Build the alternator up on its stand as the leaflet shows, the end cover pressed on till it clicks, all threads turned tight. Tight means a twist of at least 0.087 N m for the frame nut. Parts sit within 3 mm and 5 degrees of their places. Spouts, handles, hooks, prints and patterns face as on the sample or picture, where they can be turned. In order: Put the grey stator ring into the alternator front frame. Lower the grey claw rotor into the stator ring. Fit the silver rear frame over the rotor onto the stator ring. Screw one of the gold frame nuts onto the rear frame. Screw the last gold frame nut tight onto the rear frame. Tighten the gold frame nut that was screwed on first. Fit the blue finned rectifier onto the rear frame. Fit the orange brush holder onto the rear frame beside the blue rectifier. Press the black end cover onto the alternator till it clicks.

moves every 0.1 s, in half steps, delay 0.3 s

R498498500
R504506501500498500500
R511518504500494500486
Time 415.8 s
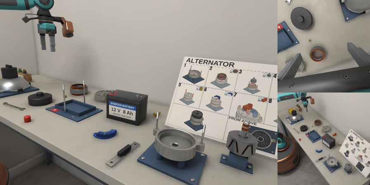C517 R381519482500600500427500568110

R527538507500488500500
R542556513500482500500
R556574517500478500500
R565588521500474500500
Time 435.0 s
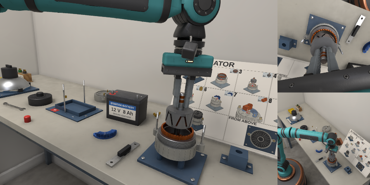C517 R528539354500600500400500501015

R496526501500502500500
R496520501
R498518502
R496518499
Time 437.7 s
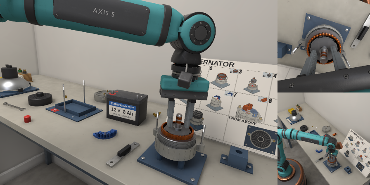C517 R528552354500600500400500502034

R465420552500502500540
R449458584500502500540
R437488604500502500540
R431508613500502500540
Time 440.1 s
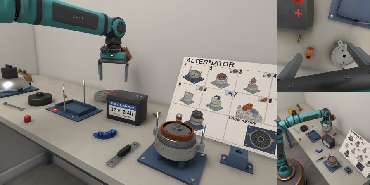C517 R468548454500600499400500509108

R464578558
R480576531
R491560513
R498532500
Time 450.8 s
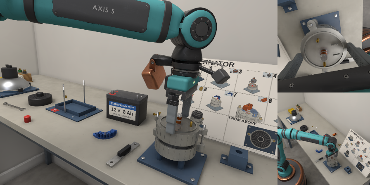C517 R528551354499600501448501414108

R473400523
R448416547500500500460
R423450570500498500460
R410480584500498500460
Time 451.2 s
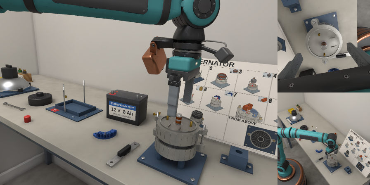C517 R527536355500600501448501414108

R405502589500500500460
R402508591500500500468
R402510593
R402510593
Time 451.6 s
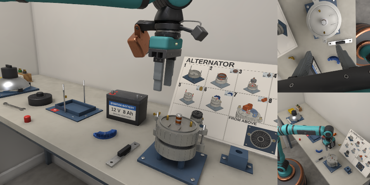C517 R513531368500600501449500414037

R402510593
R400510592
R400510592
R402510593
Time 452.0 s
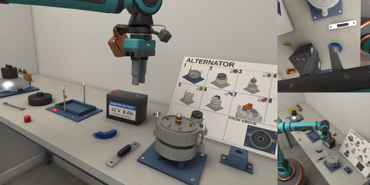C517 R496533384500600500449500414026

R402510593
R402510593
R402510593502498500500
R402510593
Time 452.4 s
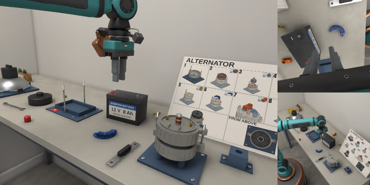C517 R479535400500600500449500414026

R402510593
R402510593
R402510593
R402510593
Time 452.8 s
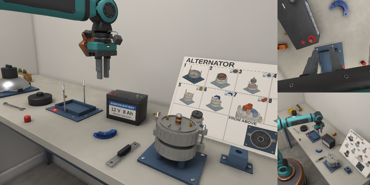C517 R462537416500600500450500414026

R402512593
R402512593
R402512593
R402510593
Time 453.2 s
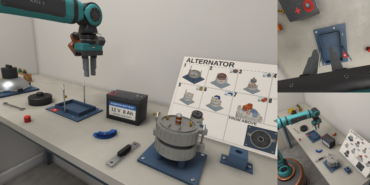C517 R445539432501600500450500414026

R404510593500498502500
R404510593
R404512591
R405520589
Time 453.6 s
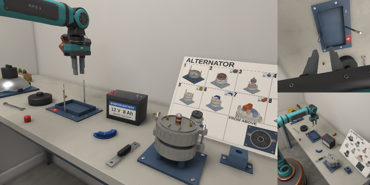C517 R428541448500600500450500413026

R412536584
R422556574
R442582556
R462600535
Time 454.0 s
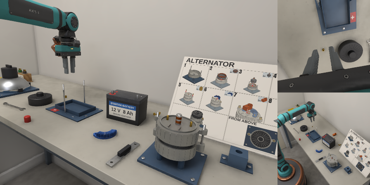C517 R412545464500600499451500413026

R480608518
R493606507
R498586500
R500564498
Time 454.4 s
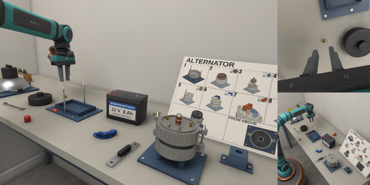C517 R404561472500600499450499413026

R500534498
hold
hold
hold
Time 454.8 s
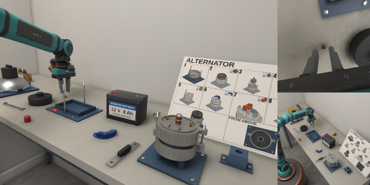C517 R403574472500600500450500413026

hold
hold
R501498494
hold
R503496495
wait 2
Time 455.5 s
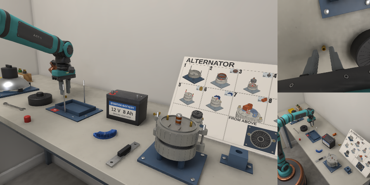C517 R403575472500600500450500413026

hold
R498506498
R498514498
R500520498
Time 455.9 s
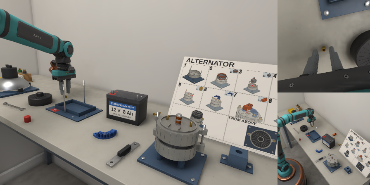C517 R404574472500600500450500413026

R500516498
R500510498
hold
hold
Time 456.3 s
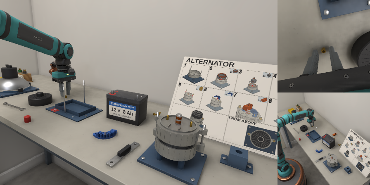C517 R404578472500600500450500413026

hold
R500498498500500500474
hold
hold
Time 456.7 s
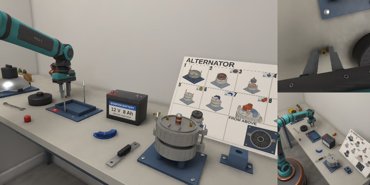C517 R404578472500600500450500413026

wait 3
R501476496
R501450496502498500500
R501414496502496500500
R500388498500494500500
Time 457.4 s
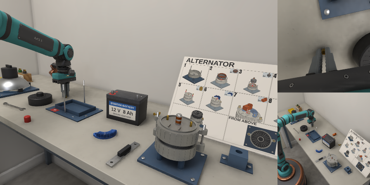C517 R404578472500600500450500413009

R501372496500494500500
R505366493500494500500
R519368477500492500500
R538378461500490500500
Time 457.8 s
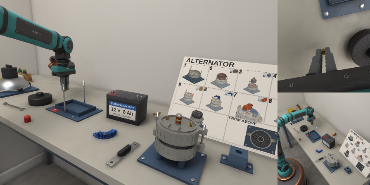C517 R404564472500600500453500412009

R562406437500486500500
R579436420500486500500
R592470406498484500500
R597492401498486498500
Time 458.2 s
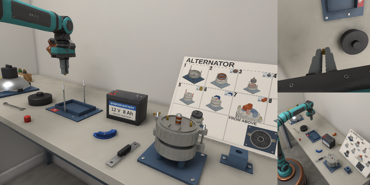C517 R408542468499600501457500410009

R599504402498486498500
R599508402500486498500
R600508400500486500500
R600508400500486498500
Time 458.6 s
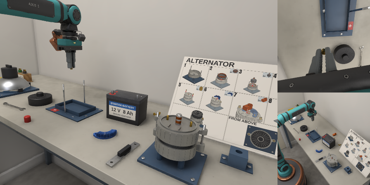C517 R424537453499600500466500406009

R600508400498486498500
R599510402498484498500
R600510400498484500500
R600510400498486500500
